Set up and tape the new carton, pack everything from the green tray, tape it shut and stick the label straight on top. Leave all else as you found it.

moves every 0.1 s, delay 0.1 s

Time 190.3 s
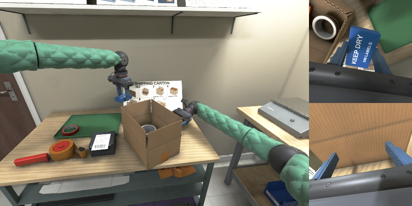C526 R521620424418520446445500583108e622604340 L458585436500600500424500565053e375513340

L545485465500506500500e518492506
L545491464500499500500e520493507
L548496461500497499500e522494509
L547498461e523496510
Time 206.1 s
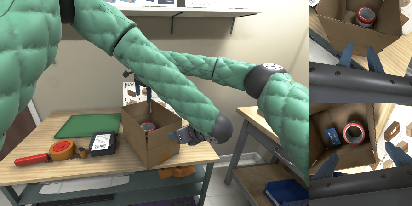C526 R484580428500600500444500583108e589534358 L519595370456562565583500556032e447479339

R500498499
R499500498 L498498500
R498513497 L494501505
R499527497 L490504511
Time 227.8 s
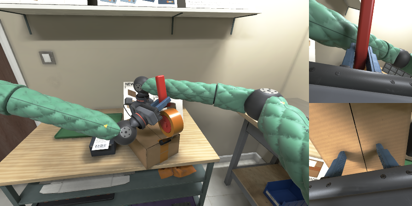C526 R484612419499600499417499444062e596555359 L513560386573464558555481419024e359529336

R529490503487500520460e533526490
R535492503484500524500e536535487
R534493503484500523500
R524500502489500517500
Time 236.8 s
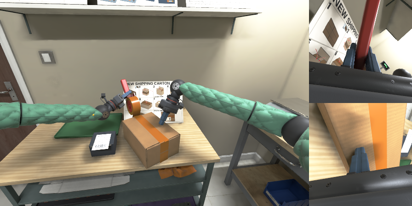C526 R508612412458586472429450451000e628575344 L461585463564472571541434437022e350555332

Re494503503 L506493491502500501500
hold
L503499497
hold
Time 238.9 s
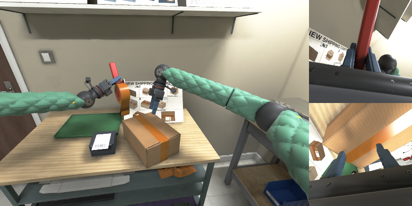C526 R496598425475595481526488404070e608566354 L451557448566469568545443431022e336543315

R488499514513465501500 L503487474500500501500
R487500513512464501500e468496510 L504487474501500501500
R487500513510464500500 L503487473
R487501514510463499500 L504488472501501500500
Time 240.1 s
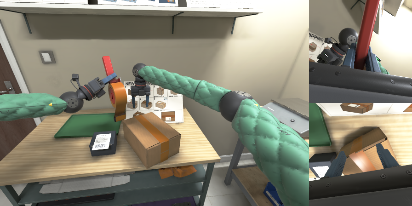C526 R478602444497600496595504531070e576559362 L454544414567468567547449428022e323540296

R493501508504478498500 L504492482e498503497
Le501502503
hold
R501499499 L502498499500500499500
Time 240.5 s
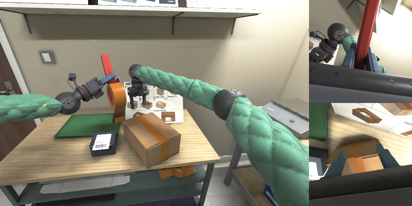C526 R475604448500600500584500555070e570558363 L455543408568468566547450428022e321540292

hold
hold
hold
hold
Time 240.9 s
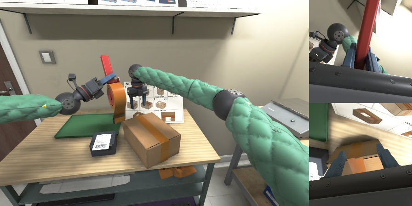C526 R475604448500600500584500554070e570558363 L454543408567467566547450427022e321540292

R502498499
R503498498 L503497498
hold
hold
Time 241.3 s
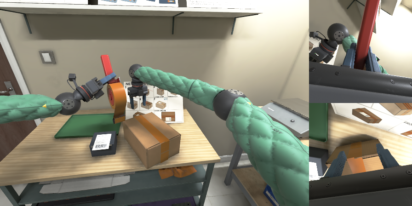C526 R475604448500600500584500554070e570558363 L455543408567468566547450427022e321540292

hold
R513500487496500506460 L522501486503500502500
R527502475493500512460 L543505474506500505500e517492526
R537503471491500515460 L557507468507500506500e521487532
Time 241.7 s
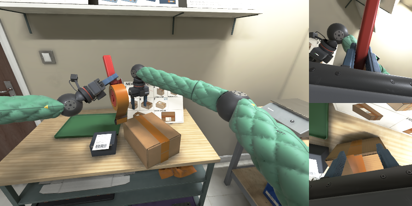C526 R479604444495600496584506554070e575559363 L460544405568467565548453426022e323540293

R536502470490500515460 L557506469506501504500e523488534
R533502469490500515460 L552508469e526491536
R531502469490500515470 L549510470499501499500e528491537
R531502470490499515500 L549512470e534494541
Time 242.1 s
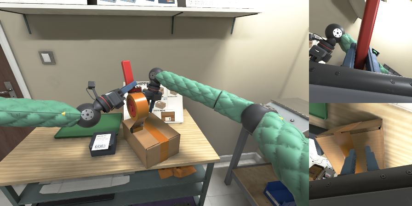C526 R492605432474595484580531552011e597570358 L481548392570466563550461423022e330533306

R531503471490499514500 L551515470499500500500e538496544
R523509480493500510500 L550519473501500502500e540500544
R513515489496500505500 L549524474503500503500e544505545
R504516495 L546529476508500505500e547510545
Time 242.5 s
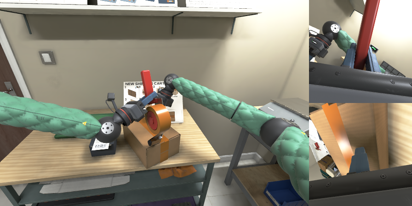C526 R502608423459587474573549548000e614581351 L502556381571467562551462423022e344530323

R501512498 L543532477513501507500e547513542
R500506499 L542536478517501510500e549515540
L539536480517500511500e545516534
L525523488510500507500e530512521
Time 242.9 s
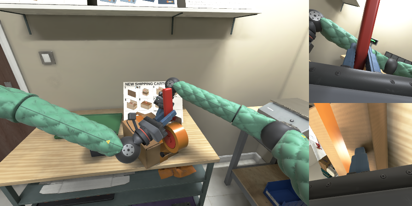C526 R502612423458587473572550548000e615584350 L520571372575463555554485417022e364534340

hold
hold
L499498499500500500500
hold
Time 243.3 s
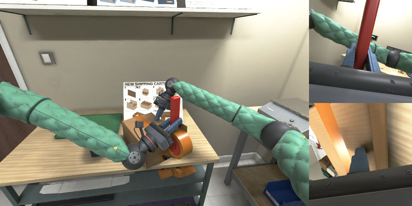C526 R502612423458586472572550548000e614584350 L524575370576463553554492416022e371536345

L501498501
L498497505501500500500
L495497509
L493497510
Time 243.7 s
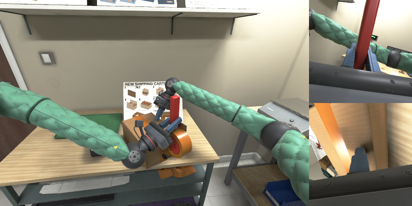C526 R502612423458586472572550548000e614584350 L523575371576463552554493416022e370536345

L494498509
L495498507
L497497506
L497497505e500499499
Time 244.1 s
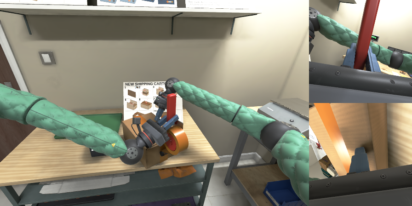C526 R502612423458586472572550548000e614584350 L520575375576463553554492416022e367537344

L498497504
L499498502
hold
hold
L500494500
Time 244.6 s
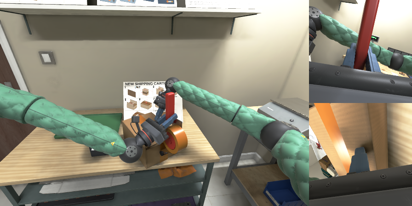C526 R502612423458586472572550548000e614584350 L520574376576463553554490416022e367536343

L501491499
L501487499
L501485499
L500484499e501490498
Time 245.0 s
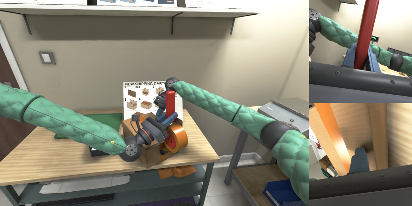C526 R502612423458586472572550548000e614584350 L520572376576463553554491416022e366535342

L500484499e501489498
L500484500
L500484501
L498485503
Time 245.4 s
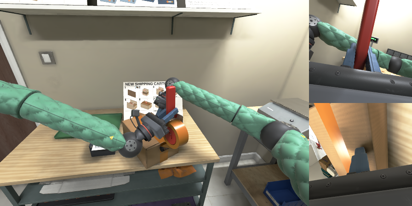C526 R502612423458586472572550548000e614584350 L520567376576463553554491416022e366531341

L497487505501500500500
L495488507
L495489508502499501500e497495496
L494492509502499501500e498497497
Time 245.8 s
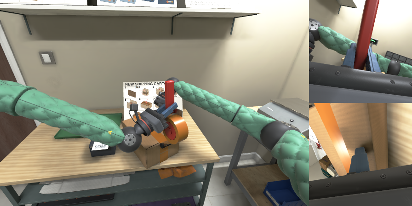C526 R502612423458586472572550548000e614584350 L519562378576463554553488416022e363529339

L493496511501499501500e496500497
L492497512502499501500e495502497
L492498511503499501500e497502498
L495498507e499502500
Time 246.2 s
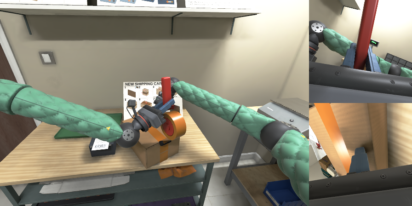C526 R502612423458586473572550548000e614584350 L516560382575463555553483417022e361528338

L498498504
hold
hold
L499499503
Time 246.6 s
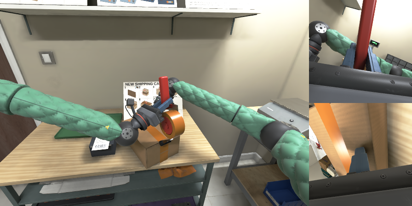C526 R502612423458586473572550548000e614584350 L515560384574463556553481417023e361529337

R500506498 L497499506
L492499513505500502500
L488499519
L485499522505499502500e493505496
